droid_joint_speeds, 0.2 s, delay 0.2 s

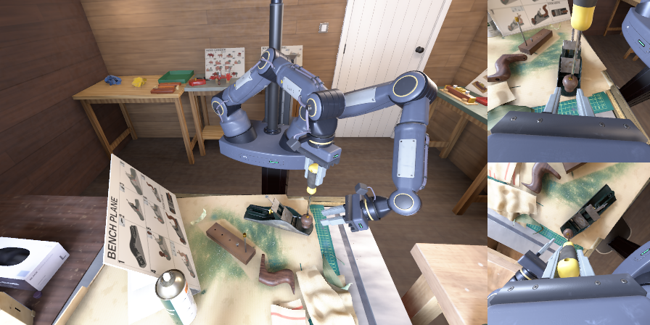R joints -69 73 -48 47 32 85 74, 430 239 230, 0 1 -100, -61 -79 -1, 32. L joints 50 46 20 87 16 69 48, 438 298 80, 0 -82 -57, -100 0 0, 30. Torso joints 586. Base. Camera 971 238 670, -75 -30 -59, -34 94 -5

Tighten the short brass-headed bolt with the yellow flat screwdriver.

[0.16, -0.13, 0.34, 0.07, -0.23, -0.09, -1.99, 1.00, 0.00, 0.00, 0.00, 0.00, 0.00, 0.00, 0.00, 0.72, -0.001, 0.000, 0.000, 0.00]
